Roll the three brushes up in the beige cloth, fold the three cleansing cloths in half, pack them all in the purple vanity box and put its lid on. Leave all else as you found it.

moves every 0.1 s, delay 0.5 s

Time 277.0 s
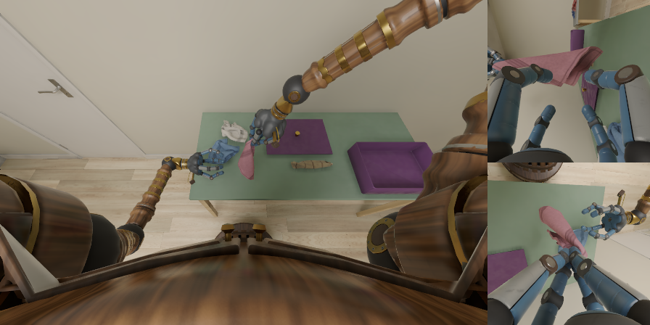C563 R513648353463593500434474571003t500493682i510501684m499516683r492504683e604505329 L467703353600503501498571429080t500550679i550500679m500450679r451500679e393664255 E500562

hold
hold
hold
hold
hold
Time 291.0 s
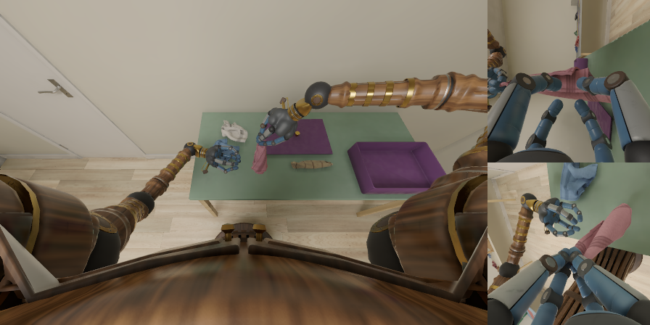C563 R519649357443582500555538426002t500493682i510502684m497515683r492503683e648558313 L491701355595500468477570433040t500531678i529500677m500472677r472500677e398659284 E500562

R499499499 L511499494500506500500m500499500e508493518
L510499494500505500500m500501500r501500500e508493517
L507499496500505500500t500499500m500499500r500500501e508493515
L504499497500504500500m500500501r500500501
L502499498m500499500r499500500
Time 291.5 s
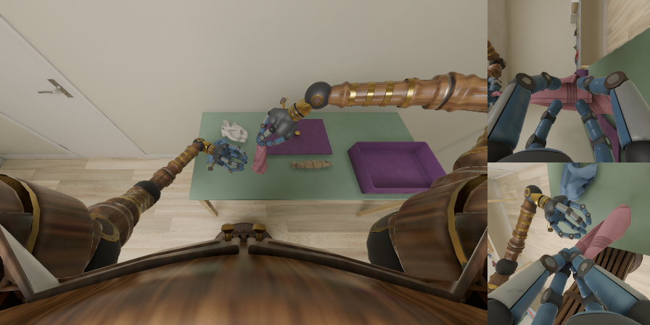C563 R519648357443582500555538426002t500493682i510502684m497515683r492503683e648558312 L499700353590500456469571437043t500532679i531500679m500470679r469500679e403656295 E500562

Lr500500499
hold
hold
hold
Lm500501500
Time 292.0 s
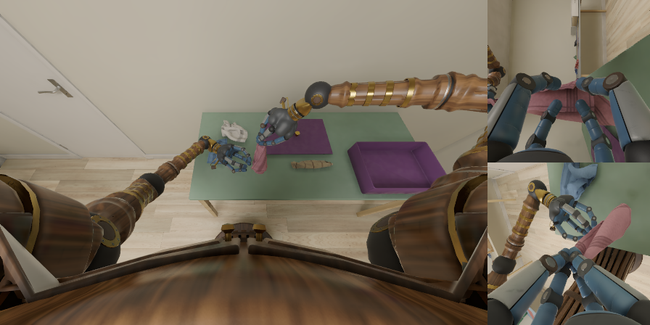C563 R519648357443582500555538426002t500493682i510502684m497515683r492503683e648558312 L503700351585500448463571440042t500531679i531500679m500469679r469500680e406653301 E500562

L498500499
hold
L498499498
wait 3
L501499498
L502499498
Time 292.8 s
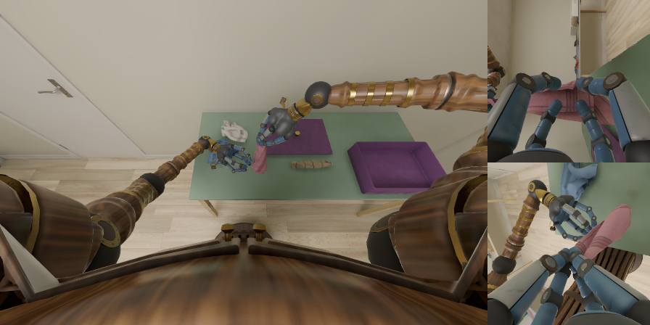C563 R519648357443582500555538426002t500493682i510502684m497515683r492503683e648558312 L503700351585500448463571440042t500531679i531500679m500469679r469500678e406653302 E500562

L503499497
L505499495
L506499494
L507500494
L508500494
L509499493
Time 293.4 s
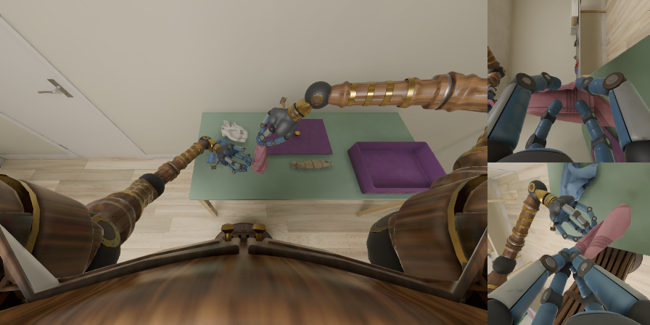C563 R519648357443582500555538426002t500493682i510502684m497515683r492503683e648558312 L503700351585500448463571440042t500531679i531500679m500470679r469500678e406653301 E500562

L508499493
L507500494
L506500495
L505499495
L504499496
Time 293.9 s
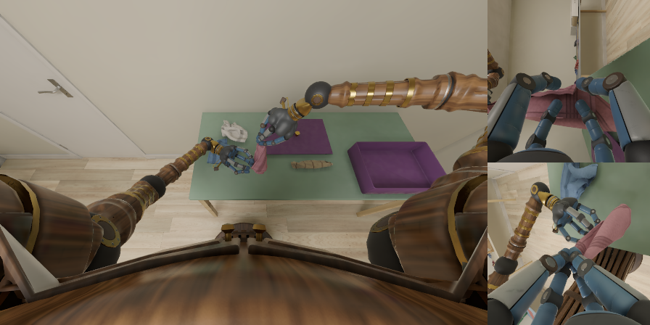C563 R519648357443582500555539426002t500493682i510502684m497515683r492503683e648558312 L507700348585500448463571440042t500531679i531500679m500470679r469500678e408655300 E500562

L502499497
hold
hold
hold
hold
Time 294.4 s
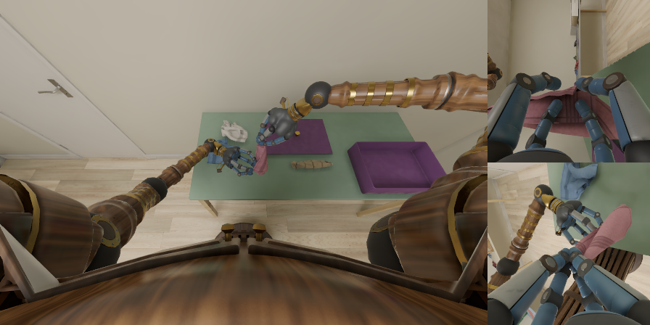C563 R519648357443582500555538426002t500493682i510502684m497515683r492503683e648558312 L511700346585500448463571440042t500531679i531500679m500470679r469500678e409656298 E500562

L500499499t500499500m500501500
Lt500498499i497500499m500503499r502500499
L500499499t500492496i488500495m500512495r511500495
L500499500t500495500i496500500m500504500r504500500
L500499500t500498501i498500501m500502501
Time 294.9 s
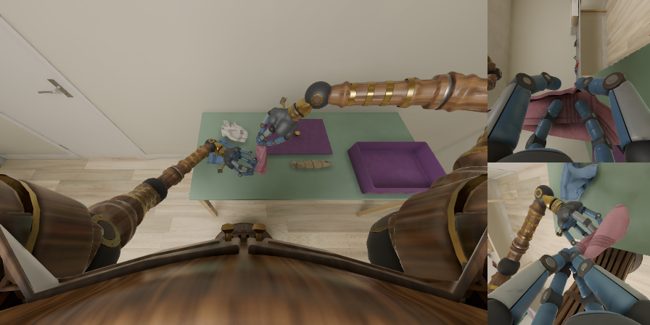C563 R519648357443582500555538426002t500493682i510502684m497515683r492503683e648558312 L512700345585500448463571440042t500531679i531500679m500470679r469500678e409656298 E500562

Lt500500502i501500503m500499503r499500503
L500499499t500497501i498500501m500503501r502500501
Lt500496500i496500500m500504500r504500500
L500499500t500495500i495500500m500505500r505500500
Lt500495500i495500500m500505500r504500500
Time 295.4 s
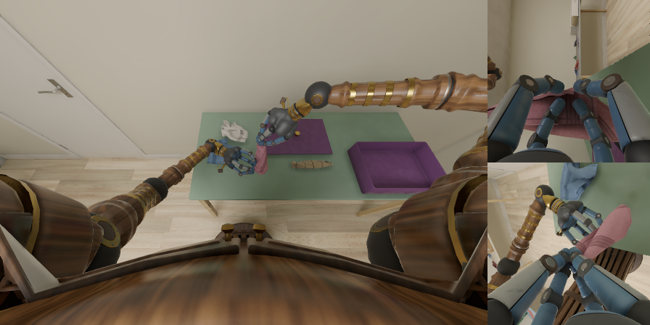C563 R519648357443582500555539426002t500493682i510502684m497515683r492503683e648558312 L512700346585500448463571440029t500525678i525500677m500476677r475500677e409656298 E500562

L500499499t500495500i495500500m500505500r504500500
Lt500495500i495500500m500506500r505500500
Lt500495500i495500500m500506500r505500500
Lt500495500i495500500m500506500r505500500
Lt500495500i494500500m500506500r505500500
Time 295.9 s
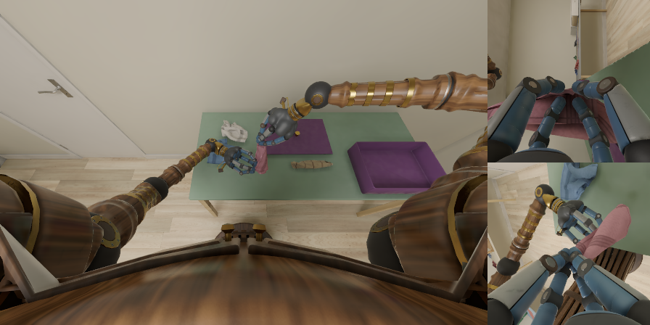C563 R519648357443582500555539426002t500493682i510502684m497515683r492503683e648558312 L513700346585500448463571440022t500521679i522500679m500479679r478500679e410656299 E500562

Lt500494500i494500500m500507499r505500500
Lt500494499i493499499m500508499r506501499
Lt500493499i491499498m501510500r507501499
Lt500491499i489499500m501511499r508501499
Lt500491499i489499499m501505496r509501498
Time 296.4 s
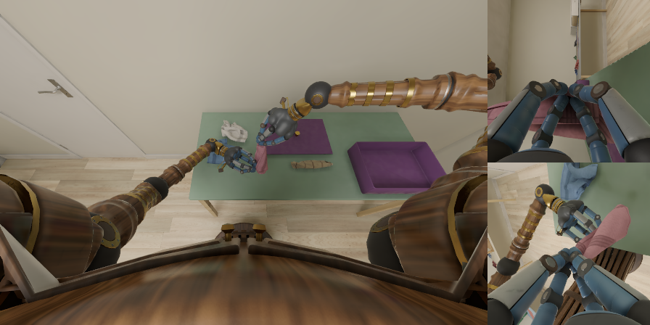C563 R519648357443582500555539426002t500493682i510502684m497515683r492503683e648558312 L513700346585500448463571440008t500514679i516501680m500486680r484500679e410656299 E500562

Lt500489497i486500495m501511495r510501495
Lt500482490i473500486m501525487r522502487
Lt500475484i463501477m501537479r533502478
Lt500472482i459501474m502541474r536501475
Li460500474
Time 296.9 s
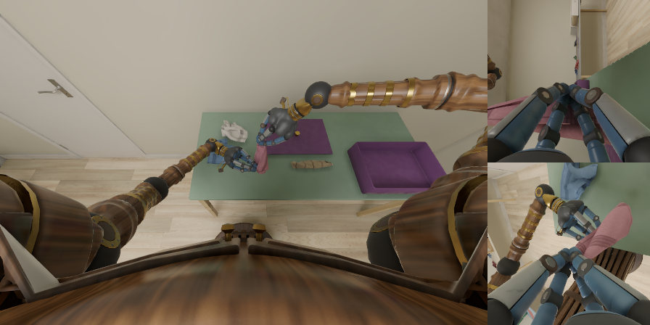C563 R519648357443582500555539426002t500493682i510502684m497515683r492503683e648558312 L513700346585500448463571440000t500510682i512500684m499491683r486498682e410656299 E500562

hold
hold
hold
hold
hold
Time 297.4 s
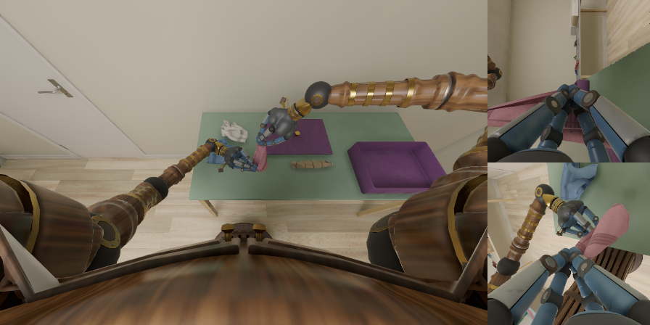C563 R519648357443582500555539426002t500493682i510502684m497515683r492503683e648558312 L513700346585500448463571440000t500509683i509500683m498493682r487501681e410656299 E500562

hold
hold
hold
hold
hold
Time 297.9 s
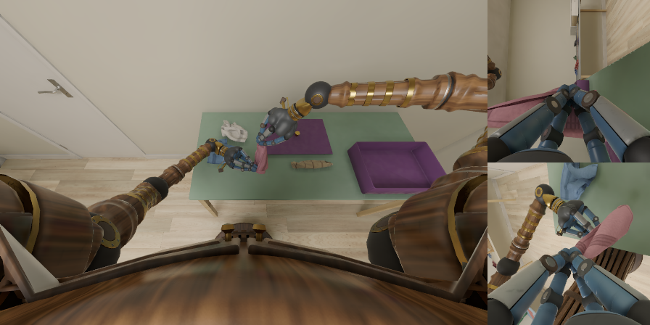C563 R519648357443582500555538426002t500493682i510502684m497515683r492503683e648558312 L513700346585500448463571440000t500510683i509500683m498493682r488503681e410656299 E500562

hold
hold
hold
hold
hold
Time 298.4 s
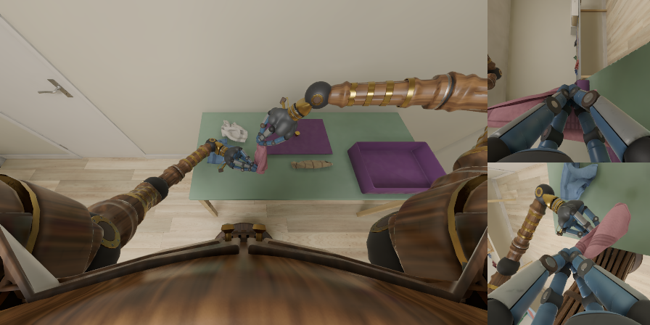C563 R519648357443582500555539426002t500493682i510502684m497515683r492503683e648558312 L513700346585500448463571440000t500510683i509500683m498493682r488503681e410656299 E500562

hold
hold
hold
hold
hold
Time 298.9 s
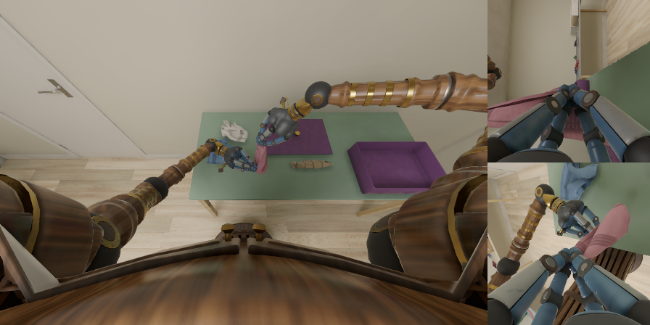C563 R519648357443582500555539426002t500493682i510502684m497515683r492503683e648558312 L513700346585500448463571440000t500510683i509500683m498493682r488503681e410656299 E500562

hold
hold
hold
hold
hold
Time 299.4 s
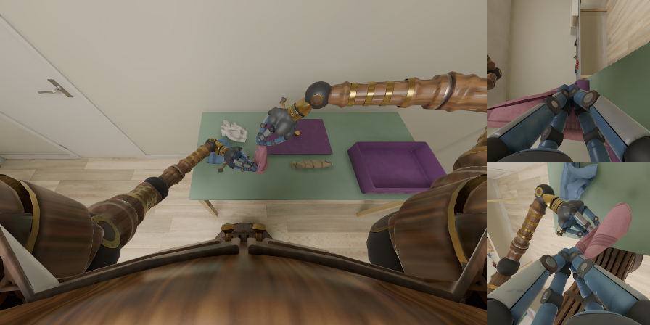C563 R519648357443582500555539426002t500493682i510502684m497515683r492503683e648558312 L513700346585500448463571440000t500510683i509500683m498493682r488503681e410656299 E500562

hold
L497499500e500495507
L494498502e498494508
L490496504
L487495505
